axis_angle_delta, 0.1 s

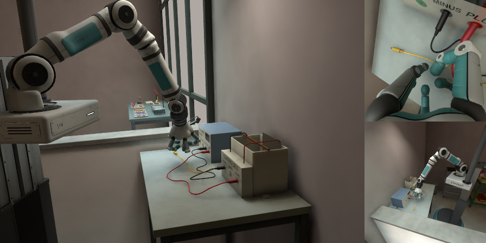R 423 498 63, -1 39 -92, -18 -91 -38, 20, tips 0 0 146, 26 -9 108, 16 22 108, -16 22 108, -26 -8 108. Base. Camera 649 -776 464, -17 96 -20, 99 16 -5

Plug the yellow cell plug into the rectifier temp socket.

position: -1.6 2.8 -0.6; rotation: -0.12 -0.08 0.99 16.1; gripper: 2.1; thumb: 0.0 0.0 0.0; index: -0.1 0.0 0.1; middle: 0.0 0.0 0.0; ring: 0.0 0.0 0.0; little: 0.1 0.0 0.1
